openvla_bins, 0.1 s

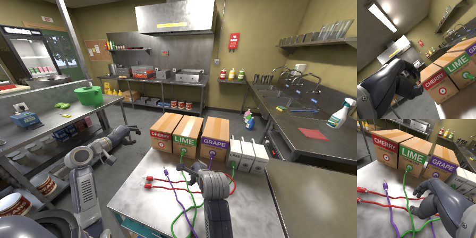R 57 275 553, -31 74 60, 32 -51 80, 30, tips 15 24 124, 23 69 126, 6 69 125, -10 40 66, -21 39 60. L -216 92 603, 34 31 89, -33 92 -19, 29, tips 15 -25 125, 24 -69 126, 7 -69 125, -10 -40 66, -22 -39 59. Base. Camera 637, 0 -87 -49

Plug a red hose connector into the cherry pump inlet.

126 128 128 128 128 127 79 128 128 128 128 128 128 128 128 128 128 128 128 128 128 128 125 128 128 128 128 127 78 128 128 128 128 128 128 128 128 128 128 128 128 128 128 128 125 140 137
